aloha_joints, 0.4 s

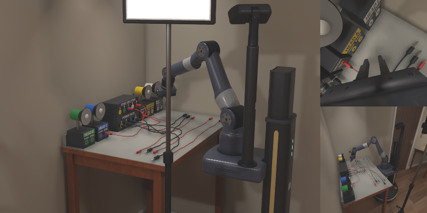R joints 23 37 75 -8 47 21, 581 -248 887, 29 -24 -93, -64 -77 -1, 28. Torso joints 382. Base. Camera -654 2156 1563, 45 -86 -25, -89 -46 0
[0.404, 0.641, 1.312, -0.143, 0.817, 0.375, 0.26, 0.382, 0.000, 0.000, 0.000]

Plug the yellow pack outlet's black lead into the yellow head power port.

[0.443, 0.653, 1.298, -0.314, 0.914, 0.873, 0.26, 0.382, 0.000, 0.000, 0.000]
